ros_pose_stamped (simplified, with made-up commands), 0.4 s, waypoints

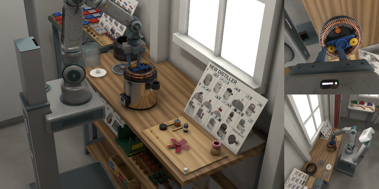R 385 -2 253, 0 0 -100, 99 -16 0, 38. Base. Camera -460 -1819 1363, 37 75 -55, 90 -44 0
pose: {position: {x: 0.3855, y: -0.0023, z: 0.2528}, orientation: {x: -0.761, y: -0.649, z: 0.001, w: 0.000}}
gripper: {position: 0.0382}
base: {forward: 0.0000, left: 0.0000, turn_left: 0.000}

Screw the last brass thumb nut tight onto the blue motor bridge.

pose: {position: {x: 0.3857, y: -0.0022, z: 0.2502}, orientation: {x: -0.369, y: -0.929, z: 0.001, w: 0.000}}
base: {forward: 0.0000, left: 0.0001, turn_left: 0.000}
